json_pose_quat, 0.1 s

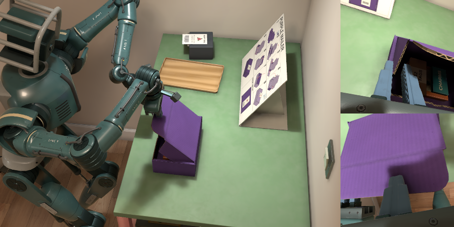R 467 -32 229, 9 20 -98, 0 -98 -20, 0. L 464 110 145, 82 -2 -57, 2 -100 7, 15. Base. Camera 713 -1127 1391, -13 68 -72, 99 15 -3
{"right": {"position": [0.467, -0.032, 0.229], "rotation": [0.101, -0.994, 0.006, -0.044], "gripper": 0.000}, "left": {"position": [0.464, 0.110, 0.145], "rotation": [0.024, 0.885, 0.026, 0.465], "gripper": 0.015}, "base": [0.000, 0.000, 0.000]}

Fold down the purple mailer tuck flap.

{"left": {"position": [0.459, 0.127, 0.147], "rotation": [0.072, 0.899, 0.033, 0.430], "gripper": 0.009}}
